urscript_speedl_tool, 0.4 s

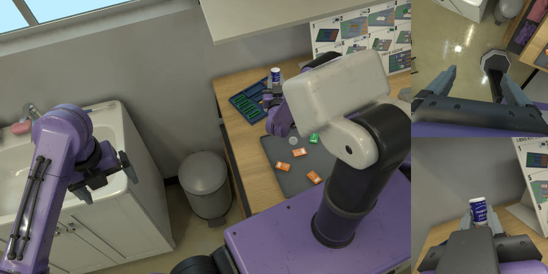R 126 899 851, 6 3 100, 100 0 -6, 31. L -295 623 321, 0 100 0, 92 0 40, 94. Base. Camera 1827, -12 82 56, 99 14 0

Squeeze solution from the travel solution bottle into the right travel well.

speedl(in_tool([0.000, 0.000, 0.000, 0.00, 0.00, 0.00]), a=5) # right
rq_move(252) # right
speedl(in_tool([0.000, 0.000, 0.000, 0.00, 0.00, 0.00]), a=5) # left
rq_move(0) # left
set_base([0.000, 0.000, 0.000])
